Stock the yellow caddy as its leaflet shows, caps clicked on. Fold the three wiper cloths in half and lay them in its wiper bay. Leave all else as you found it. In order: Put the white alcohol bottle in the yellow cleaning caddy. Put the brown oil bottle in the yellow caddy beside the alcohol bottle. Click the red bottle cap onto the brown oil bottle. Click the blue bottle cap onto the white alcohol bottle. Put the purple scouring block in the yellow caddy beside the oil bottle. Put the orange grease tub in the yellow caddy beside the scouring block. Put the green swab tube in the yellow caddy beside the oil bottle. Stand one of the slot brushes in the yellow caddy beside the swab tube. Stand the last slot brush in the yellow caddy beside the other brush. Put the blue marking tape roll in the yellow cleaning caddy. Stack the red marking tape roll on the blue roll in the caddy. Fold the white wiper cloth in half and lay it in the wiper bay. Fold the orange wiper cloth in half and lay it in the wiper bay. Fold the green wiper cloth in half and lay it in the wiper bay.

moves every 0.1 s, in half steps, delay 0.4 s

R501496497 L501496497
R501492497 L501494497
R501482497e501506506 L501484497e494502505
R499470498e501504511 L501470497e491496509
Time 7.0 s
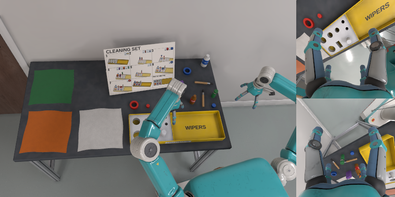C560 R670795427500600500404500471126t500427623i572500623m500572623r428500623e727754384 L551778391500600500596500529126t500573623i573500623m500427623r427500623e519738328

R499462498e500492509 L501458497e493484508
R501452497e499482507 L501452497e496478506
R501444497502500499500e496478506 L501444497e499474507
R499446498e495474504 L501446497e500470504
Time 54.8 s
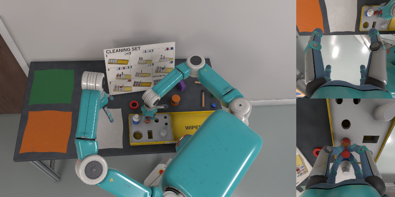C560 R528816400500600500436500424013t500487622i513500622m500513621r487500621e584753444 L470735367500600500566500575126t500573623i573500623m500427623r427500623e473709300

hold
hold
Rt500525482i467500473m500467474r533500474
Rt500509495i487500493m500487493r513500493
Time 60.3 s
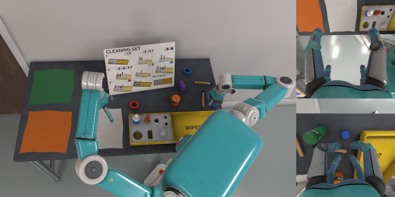C560 R630823433500600500436499423036t500476623i525500623m500525623r475500623e699759421 L470735367500600500566500575126t500573623i573500623m500427623r427500623e473709301

hold
hold
R500504500
R500512500
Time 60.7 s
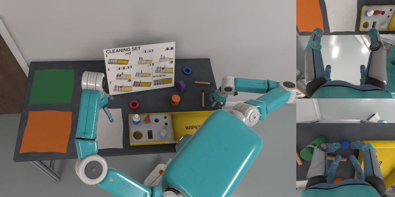C560 R634828433500600500436500423036t500476623i525500623m500525623r475500623e703760414 L470735367500600500566500575126t500573623i573500623m500427623r427500623e473709301

R501518502
R501524502
R500528500
R500526500
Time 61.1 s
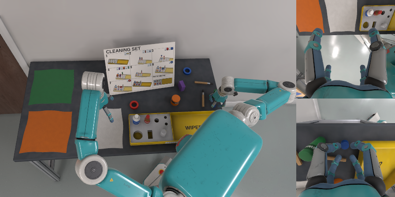C560 R634829433500600500436500423036t500476623i525500623m500525623r475500623e702760415 L470735367500600500566500575126t500573623i573500623m500427623r427500623e473709301

R502520499
R502514499
R500508500
hold
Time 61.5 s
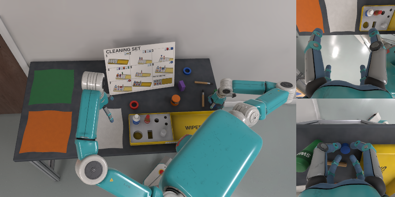C560 R634835433500600500436500423036t500476623i525500623m500525623r475500623e702763415 L470735367500600500566500575126t500573623i573500623m500427623r427500623e473709301

R502500499
Rt500499501
Rt500503500i496500500m500497500r503500500
Rm500496500r504500500
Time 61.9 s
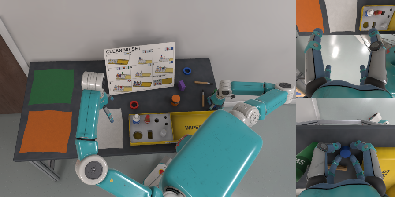C560 R634838433500600500436500423036t500476623i525500623m500525623r476500623e701764416 L470735367500600500566500575126t500573623i573500623m500427623r427500623e473709301

Rt500504500i495500500m500496500
Rt500504500i495500500m500496500r504500500
Rt500504500i495500500m500496500r504500500
Rt500504500i494500500m500496500r504500500
Rt500504500m500496500r504500500
Rt500499500i493500499m500500501r505500500
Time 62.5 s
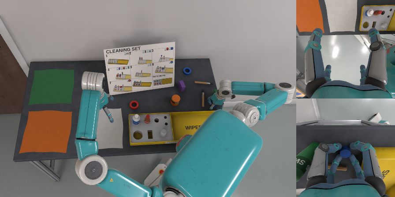C560 R634838433500600500436500423030t500478623i523500623m500521623r479500623e701764415 L470735367500600500566500575126t500573623i573500623m500427623r427500623e473709301

Ri493500499m500501500r499500500
Ri492500499r499500500
Rt500506498i490500496m500490496r509500496
Rt500519490i472500483m500471483r529500483
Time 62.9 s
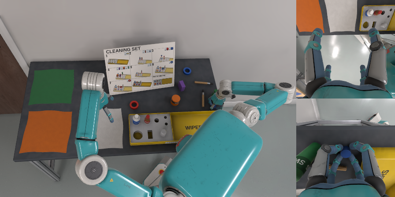C560 R634838433501600500436500423023t500482623i522500624m500518623r482500623e701764416 L470735367500600500566500575126t500573623i573500623m500427623r427500623e473709301

Rt500529479i460500465m500460466r540500465
Rt500531476i458500459m500458460r542500459
Ri458500461r541500460
hold
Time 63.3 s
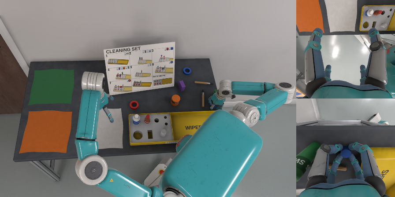C560 R634838433501600500436500423023t500482623i518500624m500518623r483500623e701764416 L470735367500600500566500575126t500573623i573500623m500427623r427500623e473709301

Ri459500462
hold
hold
hold
hold
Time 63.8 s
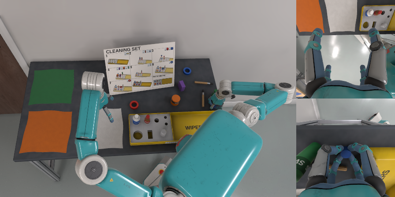C560 R634838433500600500436500423018t500485621i516500622m500516622r485500622e701764415 L470735367500600500566500575126t500573623i573500623m500427623r427500623e473709301

R501500502
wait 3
R502482499
R500460500
R489440501
R476428501
R452440501
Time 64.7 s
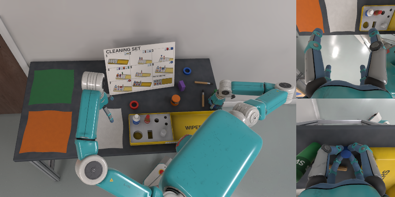C560 R634838433500600500436500423018t500485621i516500622m500516622r485500622e701764415 L470735367500600500566500575126t500573623i573500623m500427623r427500623e473709301

R431460500
R427472500
R433478499e436472571
R437480497500500500500e439504558
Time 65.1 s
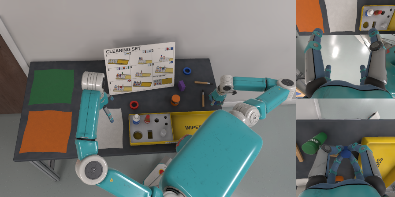C560 R630825433500600500436500423018t500485621i516500622m500516622r485500622e701759418 L470735367500600500566500575126t500573623i573500623m500427623r427500623e473709301

R435478494e439558545
R430478489e429576541
R425476483e414572542
R419474479501498502500e400558542
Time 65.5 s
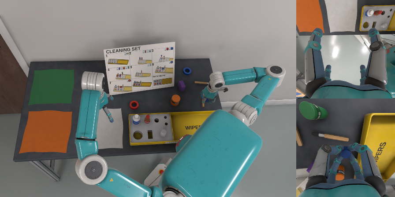C560 R615820433500600500435500424018t500485621i516500622m500516622r485500622e687754434 L470736367500600500566500575126t500573623i573500623m500427623r427500623e473710301

R418474477e394526542
R421474478e395502540
R420474477500500500500e393486536
R419476475i459500463e397482530
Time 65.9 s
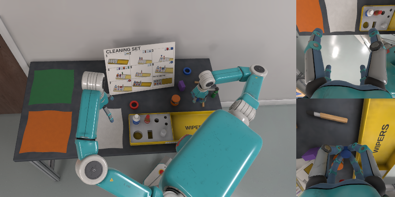C560 R599815430500600500435500424018t500485621i516500622m500516622r485500622e672768444 L470735367500600500566500575126t500573623i573500623m500427623r427500623e473709301

R421478474e396478519
R422480471e400478513
R423482469e403474507
R422486467e403486496
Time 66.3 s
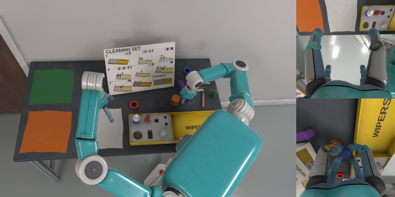C560 R580810425500600500435500424018t500485621i516500622m500516622r485500622e648770453 L470735367500600500566500575126t500573623i573500623m500427623r427500623e473709301

R422486467e404486489
R424488466502498499500e410478488
R424486466e413482482
R422486467501500502500
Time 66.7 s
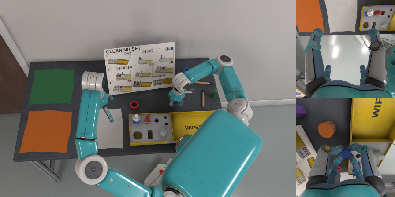C560 R563807419500600499435500424018t500485621i517500622m500516622r485500622e626765456 L470735367500600500566500575126t500573623i573500623m500427623r427500623e473709301

R422488467
R422488467
R423486464
R423488464
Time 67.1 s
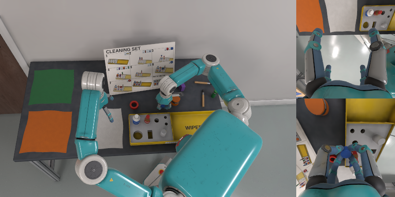C560 R545805412501600500436500423018t500485621i517500622m500516622r485500622e606761453 L470735367500600500566500575126t500573623i573500623m500427623r427500623e473709301

R422494467i459500464m501459459
R426504471
R445516478
R466522485
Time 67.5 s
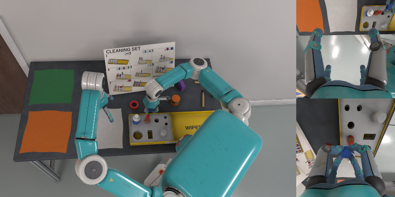C560 R527802405500600500436500423018t500485621i517500622m500516622r485500622e588760445 L470736367500600500566500575126t500573623i573500623m500427623r427500623e473709301

R486514494501500502500
hold
R502498499
hold
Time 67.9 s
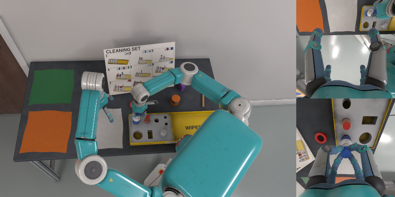C560 R513805399500600499436500423018t500484621i517500622m500516622r485500622e575760436 L470736367500600500566500575126t500573623i573500623m500427623r427500623e473709301

hold
R502500499
R502502499
R501506497
R501508497
R502510499
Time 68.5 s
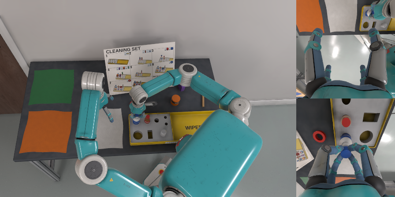C560 R512806399500600500436500423018t500484621i517500622m500516622r485500622e574760434 L470735367500600500566500575126t500573623i573500623m500427623r427500623e473709301

R500510500
R500510500
R502510499
R502510499
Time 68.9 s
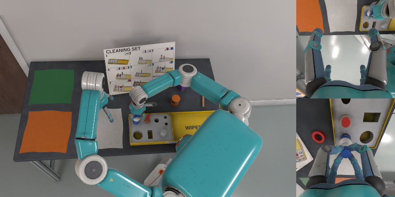C560 R512808399500600500436500423018t500484621i517500622m500516622r485500622e574761434 L470735367500600500566500575126t500573623i573500623m500427623r427500623e473709301

R502508499
R502506499
R502504499
R502502499
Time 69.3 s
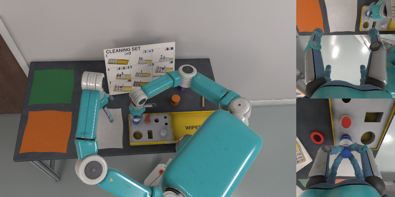C560 R512811399500600500436500423018t500484621i517500622m500516622r485500622e574763434 L470736367500600500566500575126t500573623i573500623m500427623r427500623e473709301

Ri460500465m501459460r541500460
Rm501459460
Rm501459460
Rm501459460
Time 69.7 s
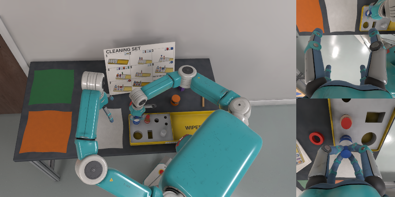C560 R512813399500600500436500423018t500484621i517500622m500516622r485500622e575764434 L470735367500600500566500575126t500573623i573500623m500427623r427500623e473709301

R502502499m501459460
R502506499m501459460
R502510499m501459460
R502514499m501459460
R502516499m501459460
R502520499m501459460
R502522499i459500462m500459462r541500461
R504526498
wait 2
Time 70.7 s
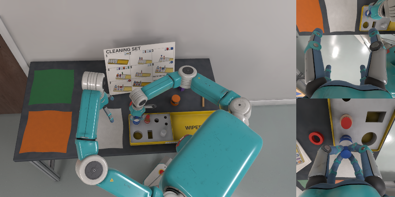C560 R512813399499600500436499423018t500484621i517500622m500515622r486500622e575764434 L470735367500600500566500575126t500573623i573500623m500427623r427500623e473709301

R502516499
R503508501
R502502499
R502496499
R502488499
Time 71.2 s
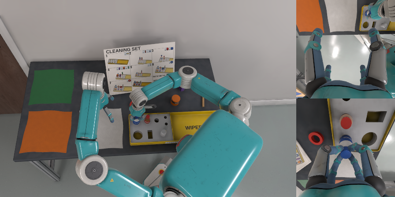C560 R512814399499600500436499423018t500484621i517500622m500515622r486500622e575765433 L471735367499600500566500575126t500573623i573500623m500427623r427500623e473709301

R502482499
hold
R502492499
hold
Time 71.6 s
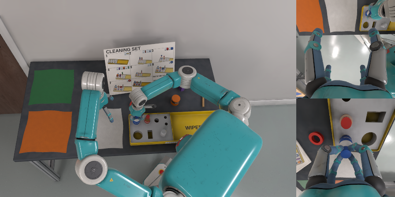C560 R512813399500600500436500423018t500484621i516500622m500515622r485500622e575764433 L470736367500600500566500575126t500573623i573500623m500427623r427500623e473709301

hold
hold
hold
hold
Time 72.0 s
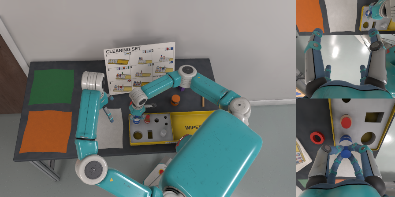C560 R512812399500600500436500423018t500485621i516500622m500516622r485500622e574763434 L470735367500600500566500575126t500573623i573500623m500427623r427500623e473709301

R501494497
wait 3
R502502499
R502506499
R502508499
R502506499
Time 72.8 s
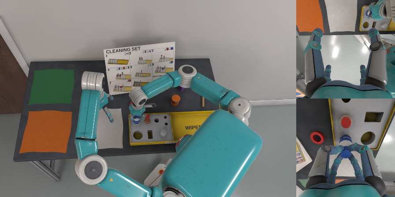C560 R512811399500600500436500423018t500485621i516500622m500516622r485500622e574763434 L470735367500600500566500575126t500573623i573500623m500427623r427500623e473709301

hold
R502500499
R502498499
hold
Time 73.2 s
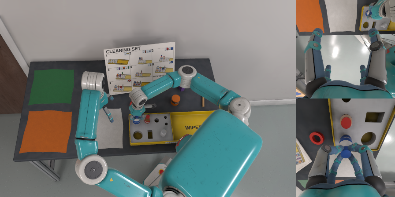C560 R512813399500600500436500423018t500485621i516500622m500516622r485500622e575764434 L470735367500600500566500575126t500573623i573500623m500427623r427500623e473709301

Rt500524484i466500474m500465473r534500473
Rt500509495i486500493m500486493r514500493
Rt500499500i501500500m500501500r499500500
Rt500498500i502500500m500502500r498500500
Rt500497500i502500500m500502500r498500500
Rt500497500i503500500m500503500r497500500
Rt500491501i508500500m500510500r489500500
Rt500493501m500509500r490500500
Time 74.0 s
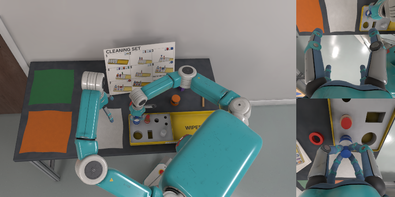C560 R512813399500600500436500423023t500482622i519500623m500518623r483500623e575764434 L470735367500600500566500575126t500573623i573500623m500427623r427500623e473709301

Rr493500500
Rt500498500
hold
hold
hold
